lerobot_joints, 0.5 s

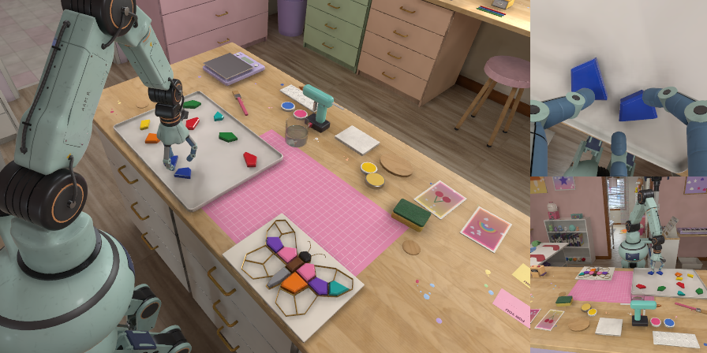R joints -29 32 117 -9 26 123, 355 208 50, -2 -1 -100, 6 -100 1, 58, tips 0 -37 146, 32 18 147, -32 19 146. Torso joints 270. Base. Camera -37 -645 891, 47 52 -71, 75 -66 2
{"j1.pos": -28.5, "j2.pos": 32.1, "j3.pos": 116.6, "j4.pos": -9.1, "j5.pos": 26.0, "j6.pos": 123.2, "grip.pos": 41, "thumb_x.pos": 0.0, "thumb_y.pos": -36.7, "thumb_z.pos": 146.4, "index_x.pos": 31.8, "index_y.pos": 18.4, "index_z.pos": 146.5, "middle_x.pos": -32.1, "middle_y.pos": 18.7, "middle_z.pos": 146.4, "t1.pos": 270.1, "forward.pos": 0.0, "left.pos": 0.0, "turn_left.pos": 0.0}

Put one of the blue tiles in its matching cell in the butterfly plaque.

{"j1.pos": -33.5, "j2.pos": 34.0, "j3.pos": 114.5, "j4.pos": -10.5, "j5.pos": 25.1, "j6.pos": 126.6, "grip.pos": 41, "thumb_x.pos": 0.0, "thumb_y.pos": -36.8, "thumb_z.pos": 146.3, "index_x.pos": 32.7, "index_y.pos": 18.8, "index_z.pos": 146.4, "middle_x.pos": -32.6, "middle_y.pos": 18.8, "middle_z.pos": 146.3, "t1.pos": 270.1, "forward.pos": 0.0, "left.pos": -0.2, "turn_left.pos": 0.0}
